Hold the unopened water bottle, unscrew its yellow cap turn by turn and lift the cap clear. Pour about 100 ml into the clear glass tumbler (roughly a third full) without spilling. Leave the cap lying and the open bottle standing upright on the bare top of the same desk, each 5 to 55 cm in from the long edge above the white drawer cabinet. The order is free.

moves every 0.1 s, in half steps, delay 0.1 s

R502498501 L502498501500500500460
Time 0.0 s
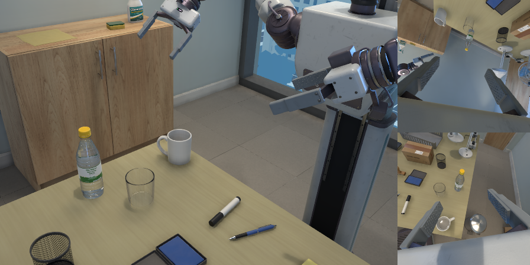C530 R473584513444563447418461542104e538532608 L543572408429553547447504415104e645566368

R498504499498500499500 L502500504497502501460
R494514494496500500500 L500502507497504501460
R485530486492498498500 L498508515493508500460
R476548478488496497500 L494512525490512501460
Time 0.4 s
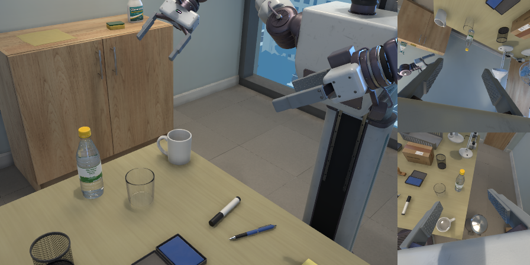C530 R471586512444562445417463542104e535535608 L542572409430553547445503416079e644566368

R462566470483494494500 L492518537483516501500
R455584463478494494500 L488522547480520502500
R449590460476494493500 L488524551476524502500
R449594460476494493500 L488526551476526502500
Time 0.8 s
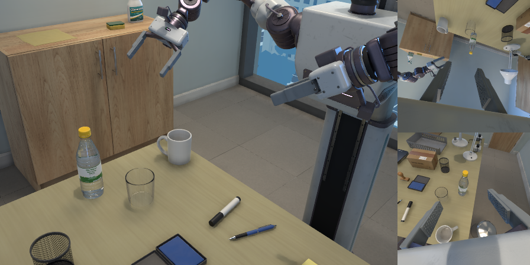C530 R463601506449557436414472543104e525551608 L540576416435559549436492424048e638565368

R450592458476494493500 L488526551475526503500
R450592458475494494500 L488526551475526503500
R450592458475494494500 L489528552473526502500
R449592460475494494500 L489528549476526502500
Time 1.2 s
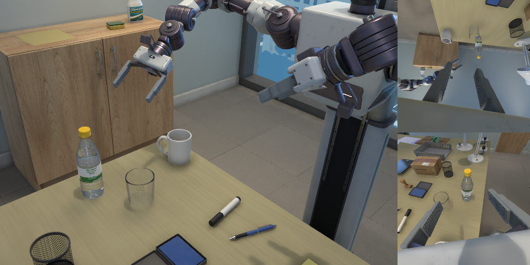C530 R453618498455549425411483543104e515563604 L537581426443566549424480438048e628562370

R449590460475494494500 L488528551476526502500e445478513
R449590460476494493500 L489526549476526502500e451468515
R452588457476494493500 L489526549475524503500e454460519
R453588455478494494500 L488524547475524503500e448468520
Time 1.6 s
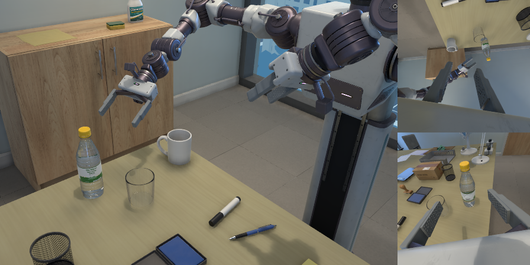C530 R443635490460539417409494540104e505578595 L534587435450573546415470456048e618556372

R460584455482496496500 L490524543477522503500
R465572458488498497500 L493518535481520500500
R477556465492500498500 L496514526487514502500
R486538473496500500500 L499508518492510502500
